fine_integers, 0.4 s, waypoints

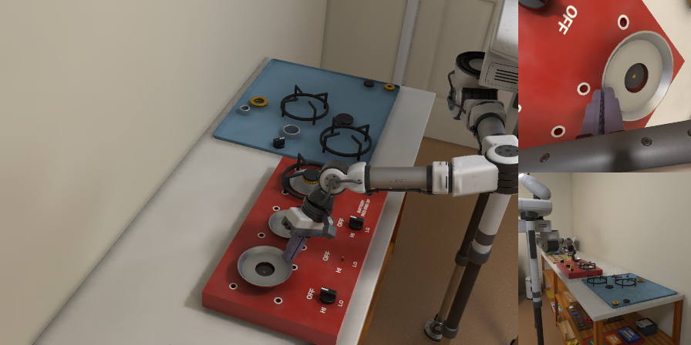R 552 515 100, 29 35 -89, 58 68 45, 3. Base. Camera 280 1518 1164, 26 -74 -62, -93 -36 4
55232,51484,9952,10015,27313,6560,270,0,0,0

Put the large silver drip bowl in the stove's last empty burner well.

55227,51615,9620,9972,27241,6595,0,7,-1,0
